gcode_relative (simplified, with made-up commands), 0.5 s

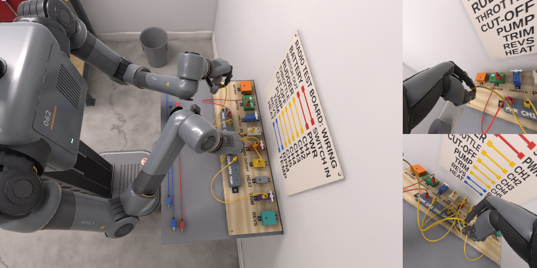R 541 -66 162, -7 6 -100, 100 6 -7, 0, tips 16 36 123, 24 57 124, 6 45 63, -14 43 56. L 564 186 157, 17 2 -99, -75 -65 -14, 0, tips 16 -38 123, 24 -58 125, 6 -45 64, -14 -43 56. Base. Camera 418 -299 850, 7 38 -92, 100 -7 5

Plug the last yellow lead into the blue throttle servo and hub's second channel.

T1 G91 G1 X44.5 Y70.6 Z-20.2 A17.8 B3.8 C4.8 S0.1
T1 M100 (thumb) -0.1 4.3 -2.1
T1 M100 (index) -1.0 -5.2 -3.0
T2 G91 G1 X68.0 Y-46.5 Z-10.0 A-17.6 B-6.2 C8.2 S0.3
T2 M100 (thumb) 1.3 -2.4 -1.2
T2 M100 (index) -0.1 1.5 -2.0
